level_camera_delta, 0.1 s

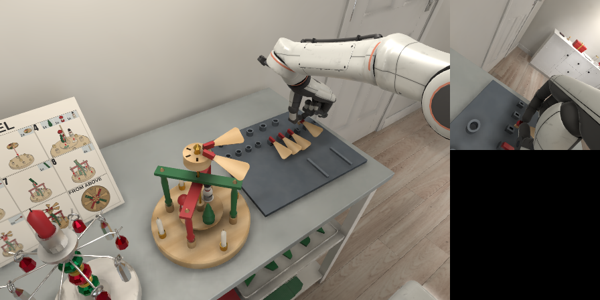R 258 571 756, 0 100 0, 85 0 53, 0, tips 25 54 154, 26 78 156, 10 63 90, -14 59 80, -31 59 73. Base. Camera 644, 1 68 73, 100 -1 0

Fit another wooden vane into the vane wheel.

R490454490501491501500t501509496i501492496r500501500l501500500 B500500500
